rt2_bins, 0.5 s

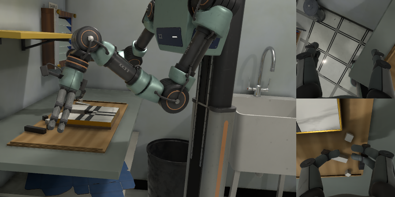R 436 -491 58, 0 0 -100, 92 -40 0, 24, tips 0 -21 129, 12 20 130, -12 20 131. L 546 243 175, 36 16 -92, 3 -99 -16, 126, tips 0 75 145, 12 -74 147, -12 -74 147. Base. Camera 562 973 410, -35 -91 -22, -94 34 6

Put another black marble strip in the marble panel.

0 149 69 113 130 129 127 205 128 128 128 128 128 128 128 128 128 128 128 128 128 128 128 0 128 128 128 128 128 128 128 128 128 128 128 128
